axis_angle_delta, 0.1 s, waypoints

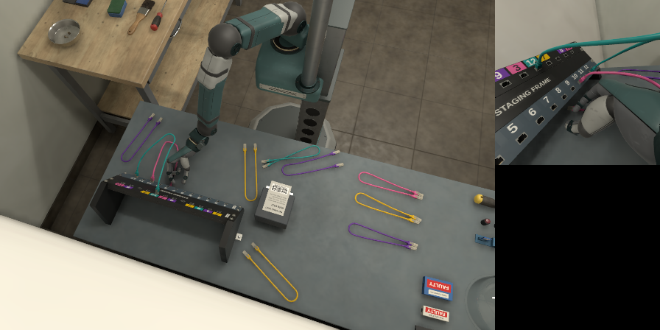R 315 615 874, -24 81 -54, 96 27 -1, 12, tips 15 28 124, 16 66 126, 6 43 74. Base. Camera -131 929 2090, 16 -34 -93, -95 -31 -5

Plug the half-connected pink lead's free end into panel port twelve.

position: 1.2 0.2 -0.3; rotation: 0.07 -0.12 -0.99 0.7; thumb: 0.0 0.0 0.0; index: 0.0 0.0 0.0; middle: 0.0 0.0 0.0
